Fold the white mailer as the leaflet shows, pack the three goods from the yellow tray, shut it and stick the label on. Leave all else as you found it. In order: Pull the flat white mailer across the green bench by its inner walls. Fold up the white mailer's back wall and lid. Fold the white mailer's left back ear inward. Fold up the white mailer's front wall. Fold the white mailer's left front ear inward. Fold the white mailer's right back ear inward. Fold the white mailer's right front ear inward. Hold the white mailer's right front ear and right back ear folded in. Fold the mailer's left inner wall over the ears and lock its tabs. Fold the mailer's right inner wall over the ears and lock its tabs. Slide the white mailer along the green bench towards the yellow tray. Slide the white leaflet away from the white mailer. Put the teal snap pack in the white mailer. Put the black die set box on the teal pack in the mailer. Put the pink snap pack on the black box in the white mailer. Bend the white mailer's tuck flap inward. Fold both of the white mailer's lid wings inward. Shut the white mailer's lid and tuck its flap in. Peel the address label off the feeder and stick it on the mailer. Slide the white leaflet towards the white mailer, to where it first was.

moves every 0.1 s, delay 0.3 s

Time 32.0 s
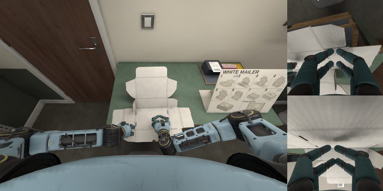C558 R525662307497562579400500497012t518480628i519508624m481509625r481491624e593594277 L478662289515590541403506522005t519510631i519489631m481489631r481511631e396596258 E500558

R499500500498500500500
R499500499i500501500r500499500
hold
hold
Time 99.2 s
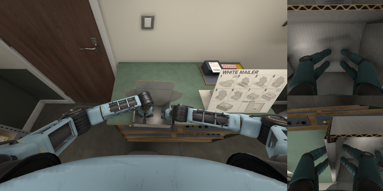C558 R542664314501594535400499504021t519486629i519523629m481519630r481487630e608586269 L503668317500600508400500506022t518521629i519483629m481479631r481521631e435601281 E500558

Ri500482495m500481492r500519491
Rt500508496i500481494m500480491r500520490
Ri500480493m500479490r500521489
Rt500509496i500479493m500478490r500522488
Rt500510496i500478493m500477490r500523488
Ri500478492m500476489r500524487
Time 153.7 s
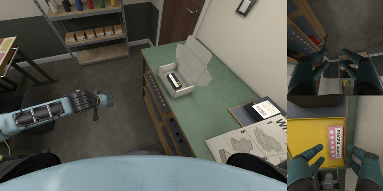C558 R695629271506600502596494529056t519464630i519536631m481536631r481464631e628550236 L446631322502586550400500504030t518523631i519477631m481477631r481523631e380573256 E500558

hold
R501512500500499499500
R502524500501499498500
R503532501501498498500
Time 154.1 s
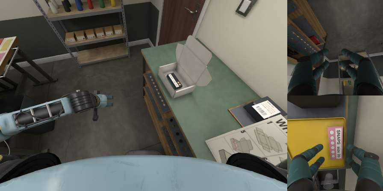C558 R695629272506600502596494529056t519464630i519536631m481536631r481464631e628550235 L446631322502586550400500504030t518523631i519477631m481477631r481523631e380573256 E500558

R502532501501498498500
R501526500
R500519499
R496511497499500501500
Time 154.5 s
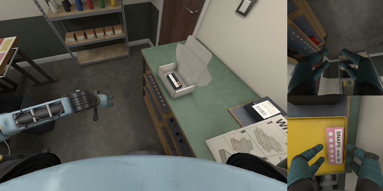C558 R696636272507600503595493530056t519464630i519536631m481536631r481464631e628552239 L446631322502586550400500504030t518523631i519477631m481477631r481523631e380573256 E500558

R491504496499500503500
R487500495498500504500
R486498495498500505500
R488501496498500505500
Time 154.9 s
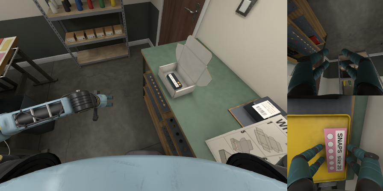C558 R696643272507600502595493531056t519464630i519536631m481536631r481464631e627556244 L446631322502586550400500504030t518523631i519477631m481477631r481523631e379573256 E500558

R492503497499500504500
R496504498
hold
hold
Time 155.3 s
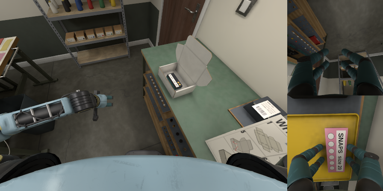C558 R692643271502600501595498531056t519464630i519536631m481536631r481464631e627555242 L446631322502586550400500504030t518523631i519477631m481477631r481523631e380573256 E500558

R498499499t500506500i500494500m500494500r500506500
Rt500502500i500497500m500497500r500503500
Rt500509499i500486498m500486498r500514498
Rt500504500i500495500m500495500r500505500
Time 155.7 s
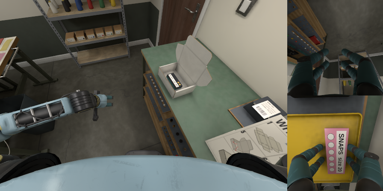C558 R691644271500600500595500531056t519464630i519536631m481536631r481464631e627556243 L446631322502586550400500504030t518523631i519477631m481477631r481523631e379573256 E500558

Rt500501501i500500501m500501501r500499501
Rt500507499i500488498m500488498r500512498
Rt500516497i500475493m500474493r500526493
Rt500522493i500466487m500466487r500534487
R499498499i500467488m500467488r500533488
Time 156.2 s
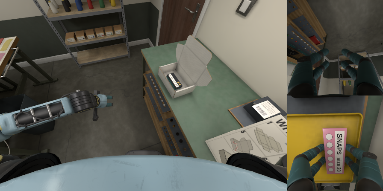C558 R691644271500600500595500531048t519468631i519532631m481532631r481468631e627556243 L446631322502586550400500504030t518523631i519477631m481477631r481523631e380573256 E500558

R499491499
R499483499t499519494
R499477499
R499472499
R499460499
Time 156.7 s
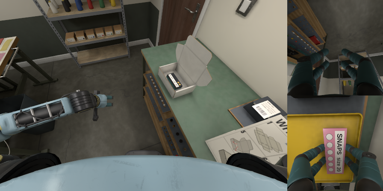C558 R691644271500600500595500531043t519471630i519530631m481530631r481471631e627556243 L446631322502586550400500504030t518523631i519477631m481477631r481523631e379573256 E500558

R499448500
R496443503e500487475
R489446509e499490476
R476460520500499500500
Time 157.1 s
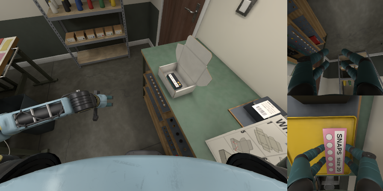C558 R691635271500600500595500531043t518471630i519529631m481530631r481471631e628551237 L446631322502586550400500504030t518523631i519477631m481477631r481523631e379573256 E500558

R462474531
R452487539
R447492543500499501500
R444495545
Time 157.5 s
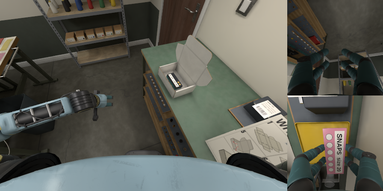C558 R688618274501600500595499531043t518471630i519529631m481530631r481471631e627547229 L446631322502586550400500504030t518523631i519477631m481477631r481523631e379573256 E500558

R443496546500499501500
R442497546500499501500
R442497546500498501500
R443496546
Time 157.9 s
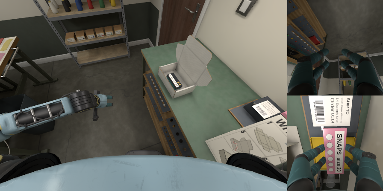C558 R673615287501600500595499532043t518471630i519529631m481530631r481471631e627546227 L446631322502586550400500504030t518523631i519477631m481477631r481523631e380573256 E500558

R443496545
R442496542501499501500
R442497538501499500500
R439497529
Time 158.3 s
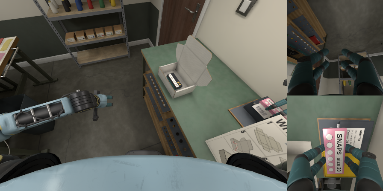C558 R655614302501600500594500534043t518471630i519529631m481530631r481471631e628546232 L446631322502586550400500504030t518523631i519477631m481477631r481523631e380573256 E500558

R437498519
R434498506
R433499496
R431499488500499501500
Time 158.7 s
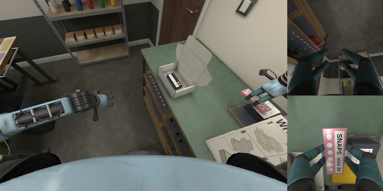C558 R636614315501600500594500535043t518471630i519529631m481530631r481471631e628549239 L446631322502586550400500504030t518523631i519477631m481477631r481523631e380573256 E500558

R430500484
R429500482
R429500483
R431500487
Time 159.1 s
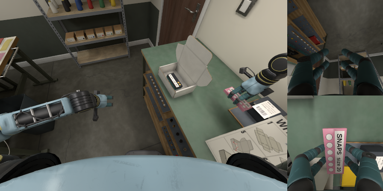C558 R614613316501600500594499535043t518471630i519529631m481530631r481471631e628549241 L446631322502586550400500504030t518523631i519477631m481477631r481523631e380573256 E500558

R435501493
R443503505e493511539
R450505520e488511548
R460506537
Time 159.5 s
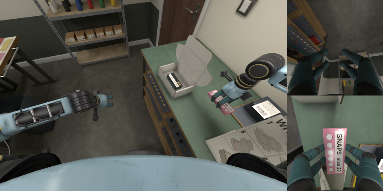C558 R592613311501600500594499535043t518471630i519529631m481530631r481471631e628550244 L446631322502586550400500504030t518523631i519477631m481477631r481523631e380573256 E500558

R468507551
R473508560
R475509564
R475509566
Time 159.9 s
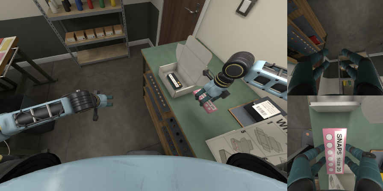C558 R575615316500600500594500535043t518471630i519529631m481530631r481471631e624554259 L446631322502586550400500504030t518523631i519477631m481477631r481523631e380573256 E500558

R476509566
R476509566e452506548
R477509566e446504546
R477509567e438502544
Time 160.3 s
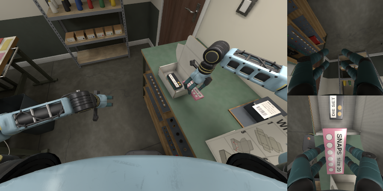C558 R567618334500600499593500536043t518471630i519529631m481530631r481471631e614558277 L446631322502586550400500504030t518523631i519477631m481477631r481523631e380573256 E500558

R478508564t501519495i499468488m499468488r499532488
R484506545i499468488m499468488r499532488
R492503524i499468488m499468488r499532488
Rt500519495i499468488m499468488r499532488
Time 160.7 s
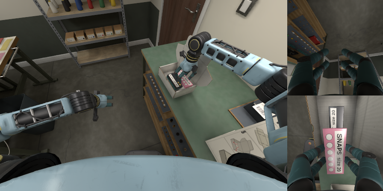C558 R558621358500600498593501535043t518471630i519529631m481530631r481471631e597560293 L446631322502586550400500504030t518523631i519477631m481477631r481523631e380573255 E500558

Ri499468488m499468488r499532488
Ri499468488m499468488r499532488
Ri499468488m499468488r499532488
R501508499i499468488m499468488r499532488
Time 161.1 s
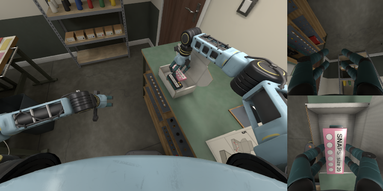C558 R554623370500600499593500536043t519471630i519529631m481529631r481471631e584560299 L446631321502586550400500504030t518523631i519477631m481477631r481523631e380572255 E500558

R501523499i499468488m499468488r499532488
R501534499i499468488m499468488r499532488
R501538499i499468488m499468488r499532488
R501533499
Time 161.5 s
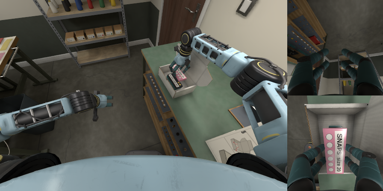C558 R554623370500600500593500536043t519471630i519529631m481529631r481471631e584561299 L446631322502586550400500504030t518523631i519477631m481477631r481523631e380573255 E500558

R500524498
R500515499t500510498i499483496m499483496r499517496
R500507498t500499500i500501500m500501500r500499500
Rt500498500i500502500m500502500r500498500
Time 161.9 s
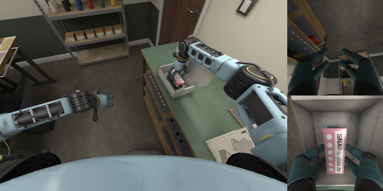C558 R555635370500600500593500536043t519471630i519529631m481529631r481471631e581566299 L446631322502586550400500504030t518523631i519477631m481477631r481523631e380573255 E500558

Rt500496500i500504500m500504500r500496500
Rt500495500i500505500m500505500r500495500
Rt500495501i500505500m500505500r500495500
Rt499497501i500503500m500503500r500497500
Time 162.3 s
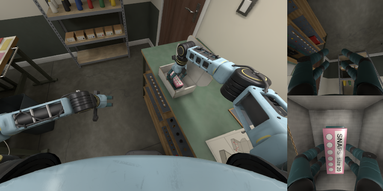C558 R555639370500600500593500536047t519469630i519532631m481532631r481468631e579567299 L446631322502586550400500504030t518523631i519477631m481477631r481523631e380573255 E500558

hold
R500488499
R500469498
R499453496500497500500e514479499
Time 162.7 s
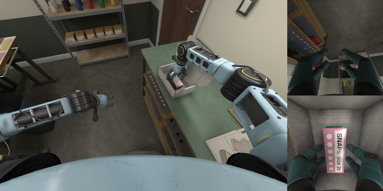C558 R555638370500600500593500536057t519463631i519536631m481536631r481464631e580567299 L446631322502586550400500504030t518523631i519477631m481477631r481523631e380573255 E500558

R499447492500492500500e517476499
R499455485500479500500
R500470476499463500500
R500483469499449500500t500512500i500488500m500488500r500512500
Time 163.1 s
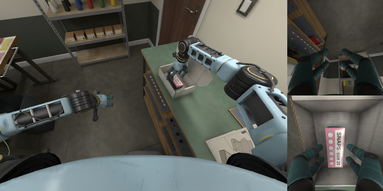C558 R554633370500600500593500536057t518463631i519536631m481536631r481464631e582565299 L446631322502586550400500504030t518523631i519477631m481477631r481523631e380573255 E500558

R501491464499441500500
R500494462499437500500t500512500i500488500m500488500r500512500e528496484
R500496461499436500500t500503499i500495499m500495499r500505499e527495483
R500496460499435500500t500510497i500485496m500485496r500515496
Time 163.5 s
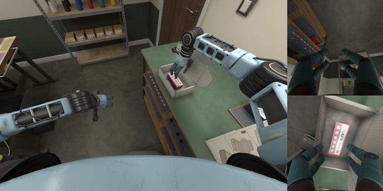C558 R554620364500600501576499565054t518465631i519535631m481535631r481465631e591560296 L446631322502586550400500504030t518523631i519477631m481477631r481523631e380573255 E500558

R500497460498435500500t500503499i500495499m500495499r500504499
R501496461498435500500t500510498i500486496m500486496r500514496
R501497461499435499500t500501500i500498500m500498500r500502500
R501496461499435499500t500497502i500505502m500505502r500495502e519495483
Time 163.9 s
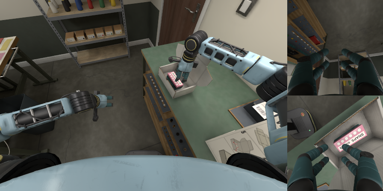C558 R554618352500600502516498599030t518477630i519523630m481523630r481478630e600558291 L446631322502586550400500504030t518523631i519477631m481477631r481523631e380573255 E500558

R500497461499435499500e518494483
R500497467498445500500
R500498478498465500500
R500499489
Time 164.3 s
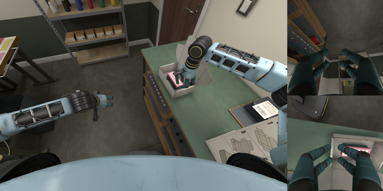C558 R554617342500600501454499589015t518483629i519514628m481514628r481486628e607558285 L446631322502586550400500504030t518523631i519477631m481477631r481523631e380573255 E500558

R500500496499494500500
hold
hold
hold
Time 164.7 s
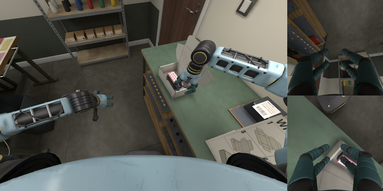C558 R554616332500600501414500550027t518478631i519521631m481521631r481478631e611556281 L446631322502586550400500504030t518523631i519477631m481477631r481523631e380573256 E500558

hold
hold
hold
R501499498
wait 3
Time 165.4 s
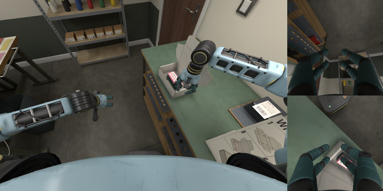C558 R554616332500600500413500549027t518478631i519522631m481522631r481478631e611556281 L446631322502586550400500504030t518523631i519477631m481477631r481523631e380573256 E500558

hold
R500498499 L500498499
R500493499e499493501 L500493499e500494501
R500485499e500486501 L500484499e500486501
R500476499e500479500 L500476499e500479501
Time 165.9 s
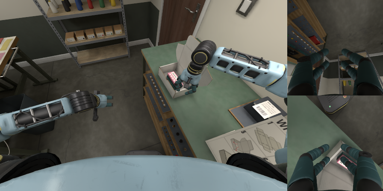C558 R554616332500600500413500549027t518478631i519522631m481522631r481478631e611556281 L446631322502586550400500504030t518523631i519477631m481477631r481523631e380573256 E500558

R500471499e500475500 L500471499e500475500
R500470499e500473500 L500470499e500473500
R500470499e500472501 L500470498e500472501
R500473499e500474501 L500473499e500474501
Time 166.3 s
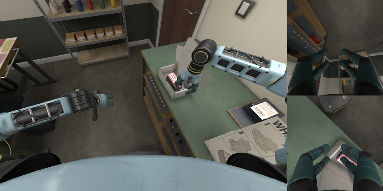C558 R554615332500600500413500549027t518478631i519522631m481522631r481478631e611557281 L446630322502586550400500504030t518523631i519477631m481477631r481523631e380573256 E500558

R500475499e500476500 L500475499e501476501
R500474499e500475500 L500474499e501476500
R500474499e500474500 L501474499e501475500
R500472499e500472500 L501472498e501473501
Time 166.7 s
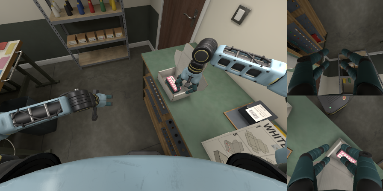C558 R554614332500600500413500549027t518478631i519522631m481522631r481478631e611556281 L446629322502586550400500504030t518523631i519477631m481477631r481523631e380573256 E500558

R500472498e500472500 L500472499e501473501
R500474499e500473500 L500474499e501473501
R501480499e499476500 L500480499e501476500
hold
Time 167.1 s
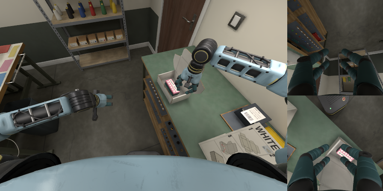C558 R554614332500600500413500549027t518478631i519522631m481522631r481478631e611557281 L446629322502586550400500504030t518523631i519477631m481477631r481523631e380573255 E500558

hold
R500498498 L500498499
hold
hold
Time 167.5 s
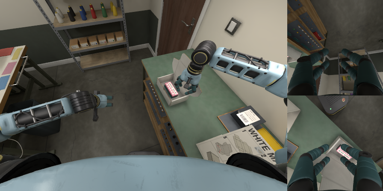C558 R554616332500600500413500549027t518478631i519522631m481522631r481478631e611557281 L446632322502586550400500504030t518523631i519477631m481477631r481523631e380573256 E500558

hold
R500499499
B502503496
B505507488
B508512479
B512518471
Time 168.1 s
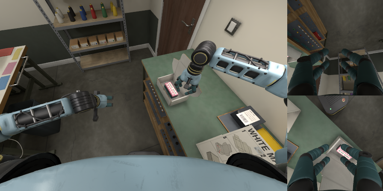C558 R554616332500600500413500549027t518478631i519522631m481522631r481478631e611556281 L446631322502586550400500504030t518523631i519477631m481477631r481523631e380573255 E500558

B515523464
B519527456
B522531448
B525535441
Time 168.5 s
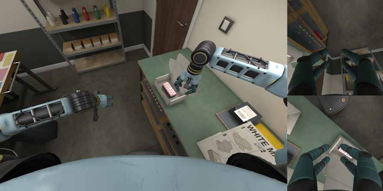C558 R554616332500600500413500549027t518478631i519522631m481522631r481478631e611557282 L446631322502586551400500504030t518523631i519477631m481477631r481523631e380573254 E500558

B528539435
B530542430
B532544426
B534546422
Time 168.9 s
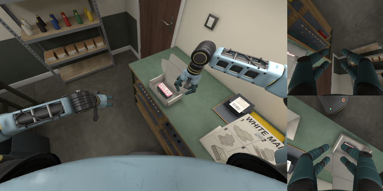C558 R554616332500600500413500549027t518478631i519522631m481522631r481478631e612557283 L446631322502586550400500504030t518523631i519477631m481477631r481523631e381573252 E500558

B536548419
B537549417
B538550415
B538550415
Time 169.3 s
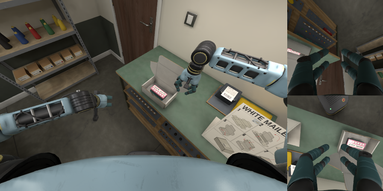C558 R554616332500600500413500549027t518478631i519522631m481522631r481478631e612557283 L446631322502586550400500504030t518523631i519477631m481477631r481523631e382573251 E500558

B537550416
B536549417
B536547419
B534545423
